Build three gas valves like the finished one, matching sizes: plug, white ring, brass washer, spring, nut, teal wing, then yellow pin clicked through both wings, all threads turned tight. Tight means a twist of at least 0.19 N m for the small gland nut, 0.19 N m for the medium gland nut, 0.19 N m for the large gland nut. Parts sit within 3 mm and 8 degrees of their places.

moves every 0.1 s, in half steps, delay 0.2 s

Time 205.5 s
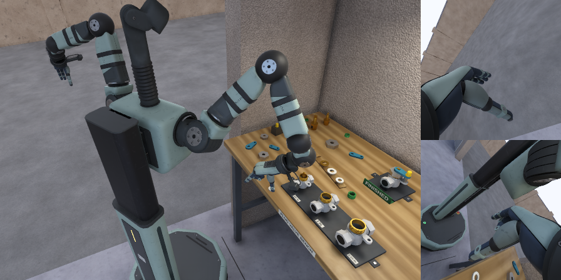C536 R532676420484598510409481538060t513489603i513586605m505537563r492534555e537574428 L320624559498600502556503417081t513510603i518411604m503411605r489410602e394557516

R535546545485564494500t500510497i500490491
R534548549487566494500t500511491i500491487
R534548549489564492500t500511487i501491490e516522487
R534546547489562492500t500510488i501491494e520524501
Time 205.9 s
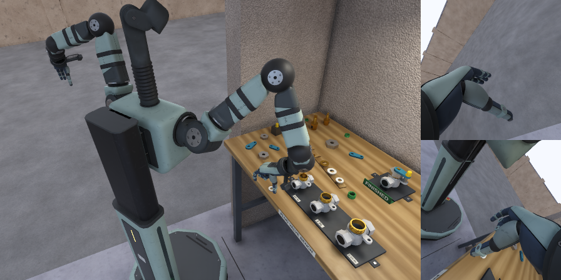C536 R540686431492600505438491578041t513501602i513573597m505537563r492534555e541578420 L320624558498600502556503417081t513510603i518411604m503411605r489410602e394557516

R531544540491554491500t500510493i500496498
R523538531495544493500t500503497i500497500
R513532518497530494500t500503499i500498500
R506524509497514496500i500499500
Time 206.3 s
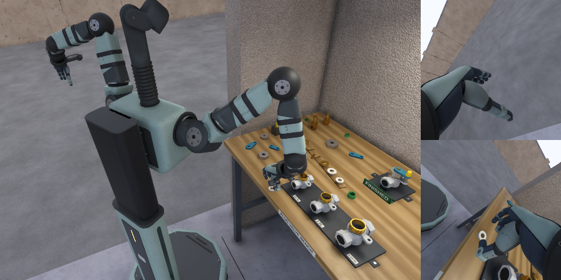C536 R547696440498600501473499596026t513512591i513565591m505537563r492534555e545583419 L320624559498600502556503417081t513510603i518411604m503411605r489410602e394557516

R502514502t500504500i500497499m500500498r500500499
Rt500502500i500499500m500499500r500501500
R498500498502500500500t500501500i500498500m500499500r500501500
Rt500502499i500496499m500500499r500500499
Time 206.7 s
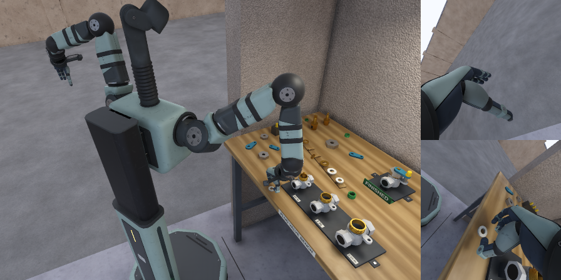C536 R548699441500600499479500598023t513514590i514563591m505537562r492534555e546586418 L320624558498600502556503417081t513510603i518411604m503411605r489410602e394557516

R498498498t500499500i500501500m500501500r500499500
Rt500500501
Rt500499501m500500501r500500501
hold
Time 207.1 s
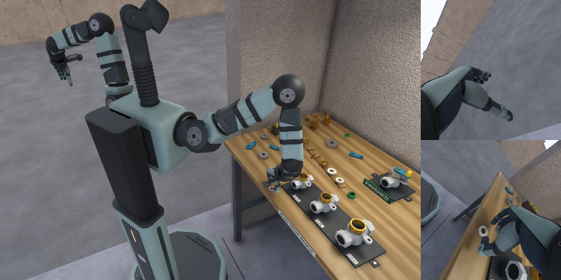C536 R548699441500600500479500598021t513516590i514561591m505537562r492534555e546586418 L320624558498600502556503417081t513510603i518411604m503411605r489410602e394557516

R500500500
hold
R498498500
R498498500
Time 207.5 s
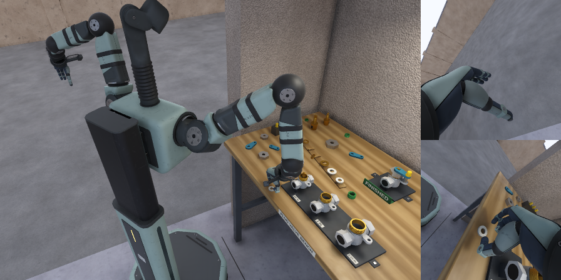C536 R548699441500600500479500598022t513515591i514564591m505537562r492534556e546586418 L320624559498600502556503417081t513510603i518411604m503411605r489410602e394557516

hold
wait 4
R498512498
R496524501500500498500
R496528501
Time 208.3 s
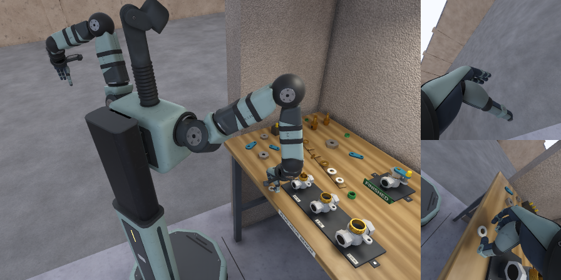C536 R548700441500600500479500598022t513515591i514564591m505537562r492534556e547587417 L320624559498600502556503417081t513510603i518411604m503411605r489410602e394557516

R496526499t501502499i500499500
R498516498t501506500i500495501
R498508498t501509500i501492501
Rt501509500i501492501
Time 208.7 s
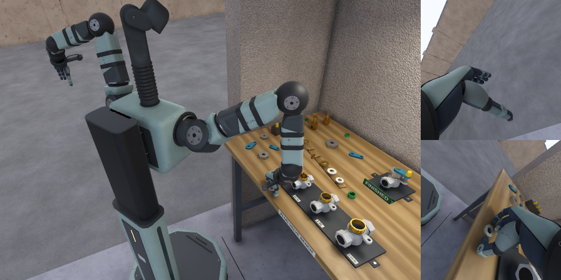C536 R547705442500600501479500598020t514517590i514563591m505537562r492534556e549591416 L320624559498600502556503417081t513510603i518411604m503411605r489410602e394557516

Rt500501500i500499500r500500499
Rt500502499i500498499m500500497r500500497
Rt500502499i500497499
hold
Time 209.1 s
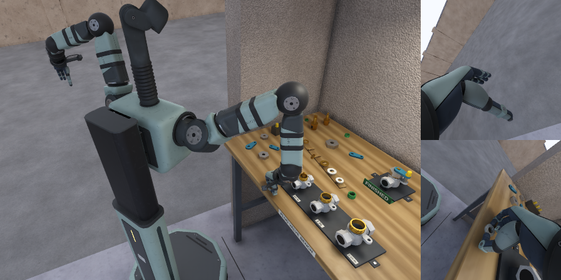C536 R547705442500600501480500598011t514523590i514558590m505537562r492534555e549591416 L320624559498600502556502417081t513510603i518411604m503411605r489410602e394557516

R499502496t500503500i500496500m500500497r500500498
R499500496i501495500r500500498
hold
Rt501504499i501495499m500500497r500500498
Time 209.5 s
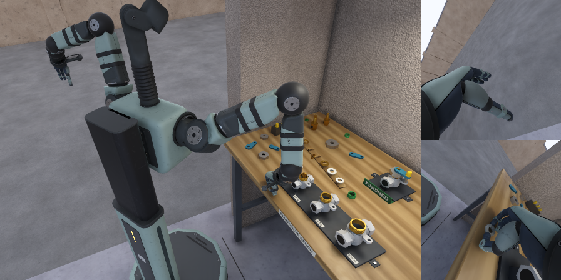C536 R547705442500600500480500598011t514524590i514557590m505537558r492534552e549591416 L320624559498600502556502417081t513510603i518411604m503411605r489410602e394557516

hold
R499500496
R499498496t500505499m500500498r500501498
R500494498
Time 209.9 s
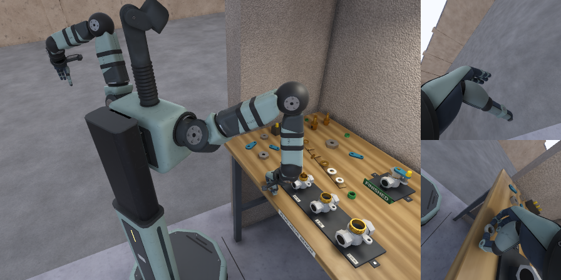C536 R547705442500600500480500598011t515523590i515556591m505537555r492534550e549591416 L320624559498600502556503417081t513510603i518411604m503411605r489410602e394557516

R500482498t500503499i500496499m500501498r500501498
R498470498t500501500i500498500m500501500
R498464498t500501499m500500502r500500501
R498464500r500500502
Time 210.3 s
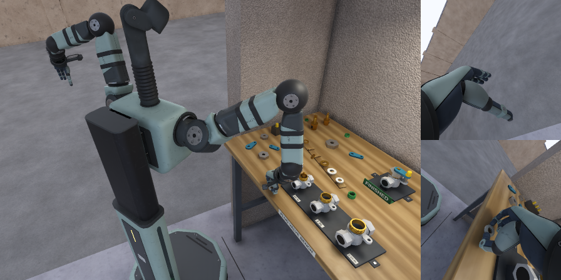C536 R547702441500600500479500598010t514524590i514556591m505538553r492535548e548588417 L320624558498600502556503417081t513510603i518411604m503411605r489410602e394557516

R498478500t500502499i500497499m500499502
R500492498
Rm500500501r500500501
hold
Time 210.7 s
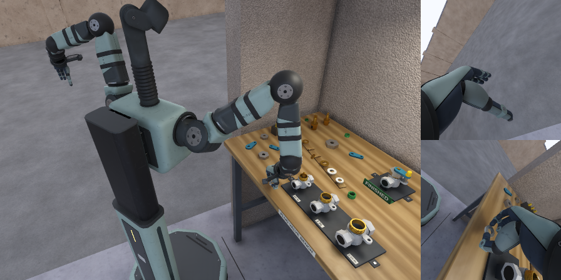C536 R547697441500600500479500598010t514524590i514556591m505537556r492535550e545584419 L320624559498600502556503417081t513510603i518411604m503411605r489410602e394557516

R500496498500504500500
R514478498502516500500t500503500
R534458497502530498500e477472506
R556436495504548497500t500503499r500500499e472464531
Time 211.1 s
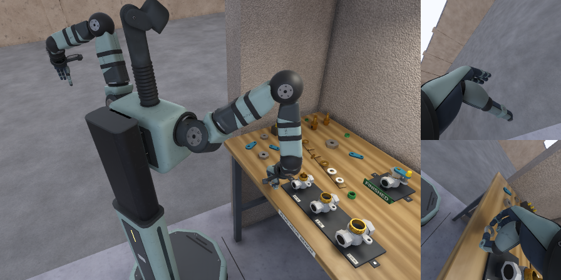C536 R550694441500600501487499599010t514524590i514556591m505537556r492535550e544582418 L320624559498600502556503417081t513510603i518411604m503411605r489410602e394557516

R570422493506560497500i501496499m500500499e471460545
R576420494506566497500t500504498e466460540
R574430494506564497500i501495498r500500499e463462524
R572448495508562497500m500500498r500501499e471472511
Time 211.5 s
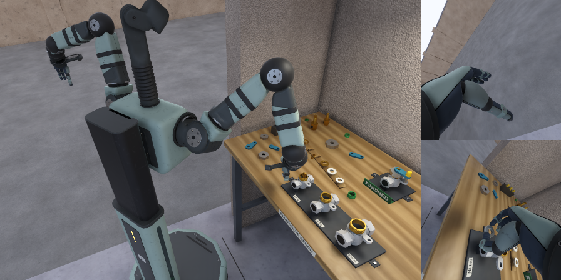C536 R565679441503600503530496595010t514524590i515556592m505537556r492535549e537574426 L320624559498600502556503417081t513510603i518411604m503411605r489410602e394557516

R564472492508556497500t500505499m500501498r500501498e485488508
R541504493506536499500e507506503
R518532497502516500500e523520494
R504538499i501495498m500500499
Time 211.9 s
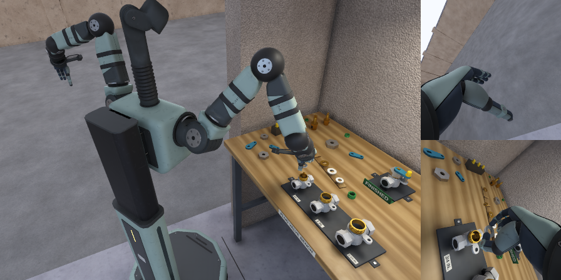C536 R576675440506600506559492580010t514524591i515555592m505538554r492536548e534571428 L320624559498600502556502417081t513510603i518411604m503411605r489410602e394557516

R500528498
R498512498i501494497
Rt501506497
R496500499r500500499
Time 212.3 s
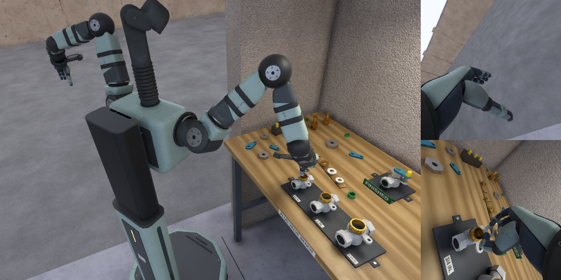C536 R577680440506600506560492580010t514524591i515555592m505538553r492536547e538575426 L320624558498600502556503417081t513510603i518411604m503411605r489410602e394557516

hold
hold
hold
hold
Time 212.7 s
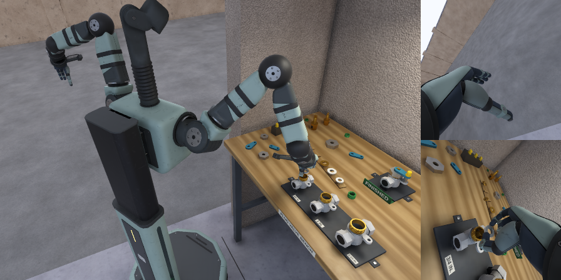C536 R576680440506600506560492580010t515524591i515555591m505538553r492536547e538575426 L320624559498600502556503417081t513510603i518411604m503411605r489410602e394557516

hold
hold
R494500501501500506500
R490502502502500512500
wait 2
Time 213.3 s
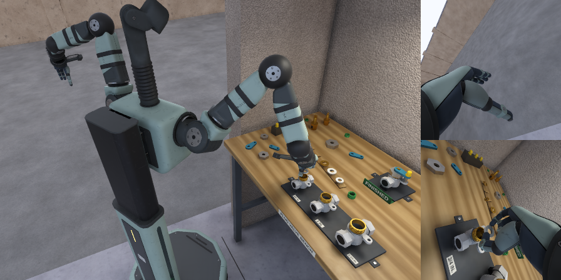C536 R575681440502600506560494580010t515524591i515555591m505538553r492536546e539575426 L320624559498600502556503417081t513510603i518411604m503411605r489410602e394557516

R502504500
R506510501
R504514501
R500516500
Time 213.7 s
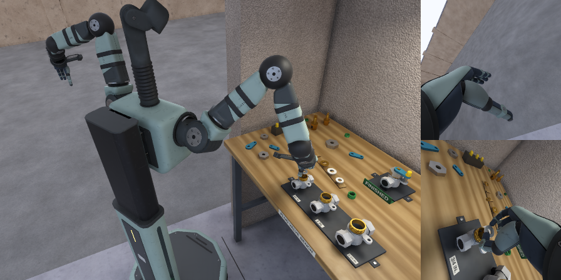C536 R576682440501600507560494580010t515524591i515555591m505538553r492536546e539576426 L320624559498600502556503417081t513510603i518411604m503411605r489410602e394557516

R498518498
R498516498
R500510500
hold
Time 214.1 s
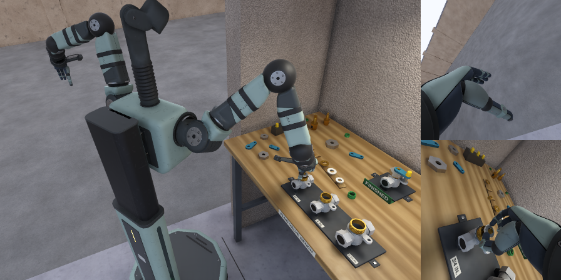C536 R576686441501600507560494580010t515524590i515555591m505538553r492536546e542579425 L320624559498600502556503417081t513510603i518411604m503411605r489410602e394557516

R500500500
R498498500
R496500499
R497500496t499505499
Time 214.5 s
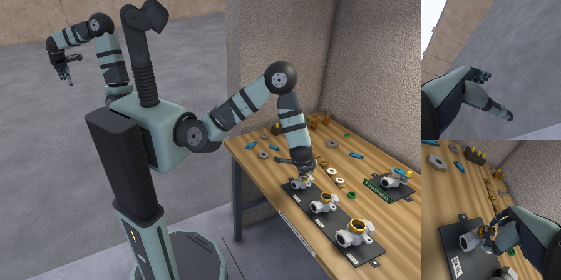C536 R576686441501600507560494580009t515524590i515555591m505538553r492536546e542579425 L320624558498600502556503417081t513510603i518411604m503411605r489410602e394557516

R499500496
R501498496
R502498498
R500498500
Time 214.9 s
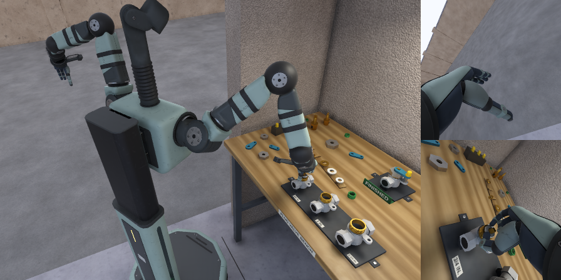C536 R576686440501600507560494580009t515524590i515555591m505538553r492536546e542579425 L320624559498600502556503417081t513510603i518411604m503411605r489410602e394557516

R498500500
Rt500504499i501495498
Rt500501500i500498500
R500500500t500499500i500501500
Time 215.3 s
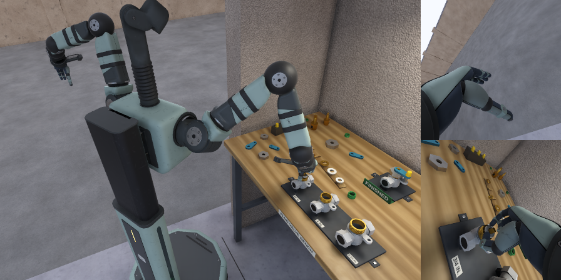C536 R576686440501600507560494580009t515524590i515555591m505538553r492536546e542579425 L320624559498600502556503417081t513510603i518411604m503411605r489410602e394557516

hold
Rt500499500i500502500
Rt500499500
Rt499496500i499504500
Rt498492500i499506500m500499503r500499503
Rt498491500i499506500m500499506r500499504
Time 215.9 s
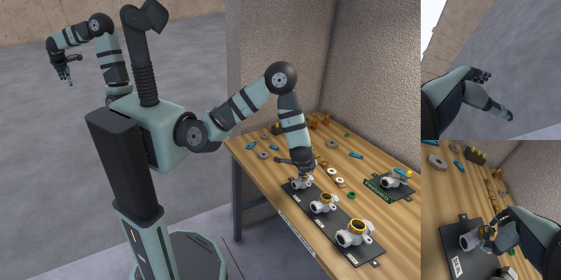C536 R576686441501600507560494580012t515523590i515557592m505538553r492536546e542580425 L320624559498600502556503417081t513510603i518411604m503411605r489410602e394557516

R498500498t499495500m500498506r500499504
Rt500499500m500500505r500499505
Rm500500504r500499505
hold
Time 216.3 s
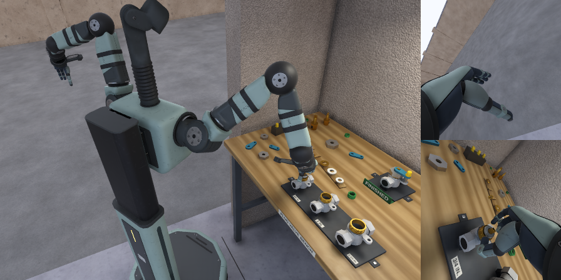C536 R576686441501600507560494580023t513514590i514563592m505536559r492535550e542580425 L320624559498600502556503417081t513510603i518411604m503411605r489410602e394557516

hold
R497488496498500500500m500500502r500500501
R497476494494500501500
R495470495492500501500
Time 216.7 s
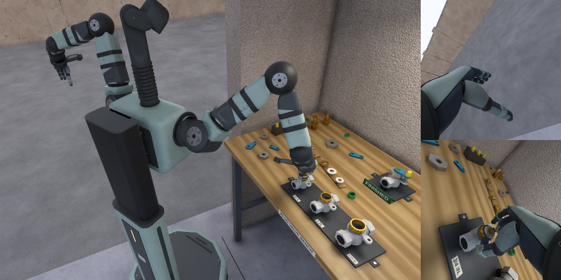C536 R576686440500600506560495580022t513515590i514563592m505536562r492534555e542579425 L320624558498600502556503417081t513510603i518411604m503411605r489410602e394557516

R495472495492500501500
R497482494494500501500
hold
hold
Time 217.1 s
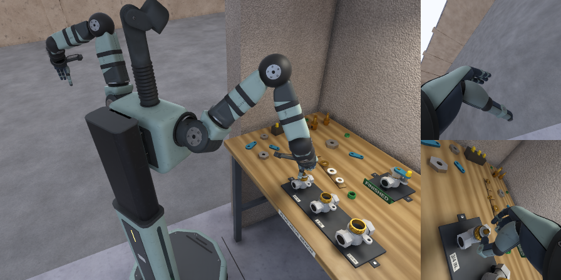C536 R575681439500600501560500580022t513515590i514563592m505536563r492534555e538574430 L320624559498600502556503417081t513510603i518411604m503411605r489410602e394557516

Rt500501500i500498500
Rt501505500i501495500
Rt501508500i501491500
Rt501510500i501492500
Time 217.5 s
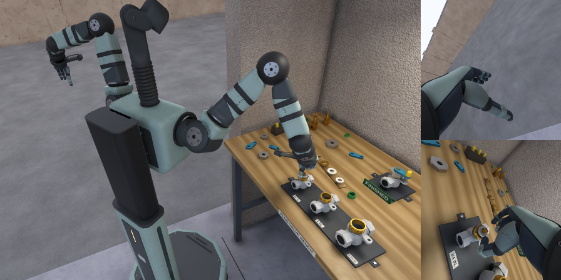C536 R576681439499600500560500580020t513516590i514561592m505536563r492534555e537574430 L320624559498600502556503417081t513510603i518411604m503411605r489410602e394557516

Rt501509500
Rt500502500i500499499
Rt499497500i500497499m500500499r500500499
Rt499494500i500499500r500500501
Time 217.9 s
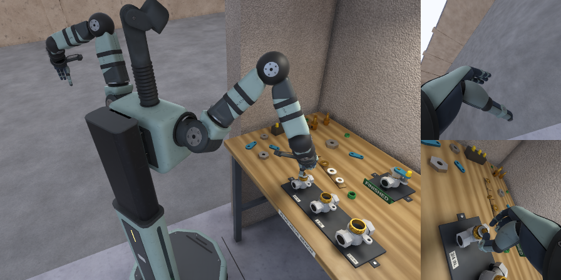C536 R575681439500600500560500580007t514526590i515554592m505536563r492534555e538574430 L320624559498600502556503417081t513510603i518411604m503411605r489410602e394557516

Rt500499500i500498500
Rt501504500r500500501
Rt501504500i500499500
Rt500502500
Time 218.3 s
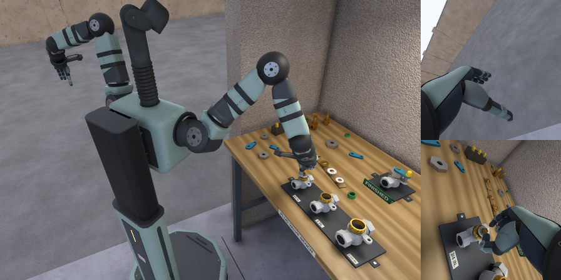C536 R575681439500600500560500580008t514523590i515553591m505536562r492534556e538574430 L320624559498600502556503417081t513510603i518411604m503411605r489410602e394557516

Rt500501499i500497499r500500499
Rt500499500i500499500
hold
Rt500502499i500498499
Rt500501500i500500501
R498504500i500499500
R498508500t500503499i500498499m500500499r500500499
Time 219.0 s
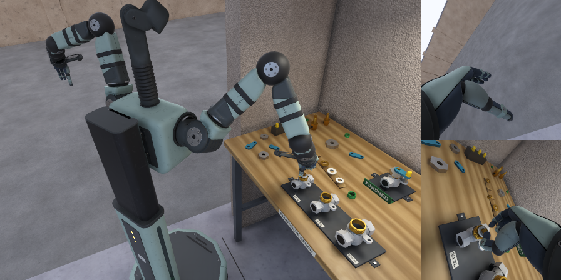C536 R575681439500600500560500580004t514526590i515550591m505536562r492534555e538574430 L320624559498600502556503417081t513510603i518411604m503411605r489410602e394557516

R498512498t500501501i500501500m500501501r500500501
R500510498r500500501
R500506500r500500501
R500502502
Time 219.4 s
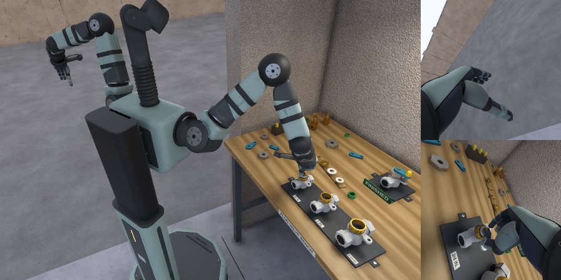C536 R575683439499600501560500580004t515528590i515551591m505537562r492534555e539576430 L320624559498600502556503417081t513510603i518411604m503411605r489410602e394557516

R496500501
R492498499
R493498495
R499498492
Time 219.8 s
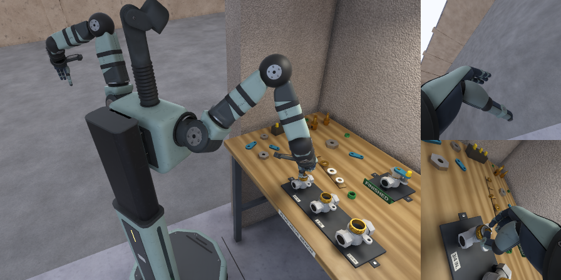C536 R575683440499600500560500580004t515527591i515552592m505537563r492534556e539576430 L320624559498600502556503417081t513510603i518411604m503411605r489410602e394557516

R505498493
R508498497
R502500502
R494498503
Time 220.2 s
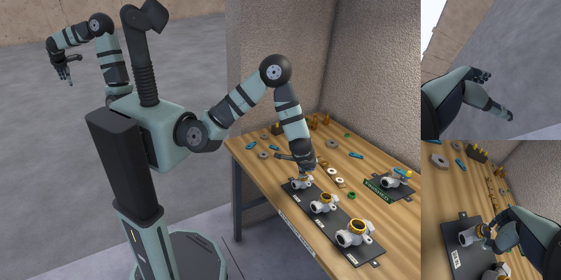C536 R576683439500600501560500580005t515527591i515552592m505537563r492534556e539576429 L320624558498600502556503417081t513510603i518411604m503411605r489410602e394557516

R494486501
R496478499t500498500i500501500
R498482498t500495500i499505500
Rt500491501i499508500
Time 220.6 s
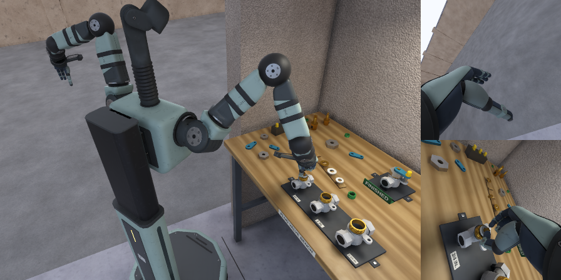C536 R575680439500600500560500580006t514527591i515552592m505537563r492534556e538574430 L320624559498600502556503417081t513510603i518411604m503411605r489410602e394557516

Rt499490501i499509500
hold
Rt499496499
Rt500499499
